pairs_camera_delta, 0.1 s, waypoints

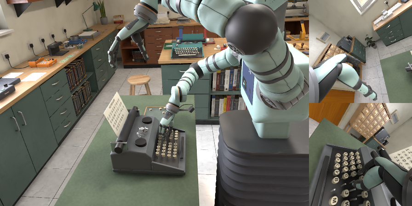R 55 152 1118, 2 91 41, -71 30 -63, 11, tips 12 22 105, 13 56 106, 6 37 62. L -69 -121 684, 7 89 46, 92 -24 32, 81, tips 13 10 103, 18 -89 104, 3 -90 105. Base. Camera 746, -7 -89 -46

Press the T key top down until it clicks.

R: position x=+1 y=+2 z=-1 rotation rx=-0.2 ry=-0.3 rz=+0.4 grip=+1 thumb thumb_x=+0 thumb_y=+1 thumb_z=+0 index index_x=-1 index_y=+0 index_z=+0 middle middle_x=+0 middle_y=+0 middle_z=+0 | L: position x=+0 y=+0 z=+0 rotation rx=-0.2 ry=+0.1 rz=-0.1 | base forward=+0 left=+0 turn_left=+0.0
